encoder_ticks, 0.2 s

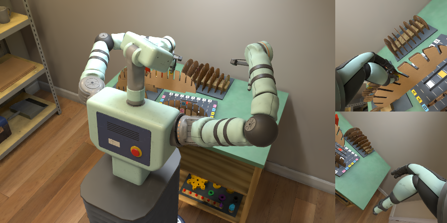R joints 61 141 -23 122 151 -79 46, 335 -353 473, 0 0 -100, 100 0 0, 81, tips 13 -10 103, 18 89 104, 3 90 105. L joints 101 51 -80 98 101 -97 110, 554 101 248, -15 0 -99, -98 -16 14, 1, tips 13 -34 104, 18 -47 104, 2 -48 105. Torso joints 228. Base. Camera -682 -498 1190, 66 34 -67, 45 -89 0
2741,3648,1791,3438,3762,1154,2575,81,13,-10,103,18,89,104,3,90,105,3192,2624,1140,3165,3199,945,3296,1,13,-34,104,18,-47,104,2,-48,105,228,0,0,2048

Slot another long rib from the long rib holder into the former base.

2743,3648,1790,3438,3763,1154,2575,81,13,-10,103,18,89,104,3,90,105,3218,2523,1125,3087,3239,925,3335,0,15,-50,97,17,-38,101,3,-44,103,228,0,0,2048
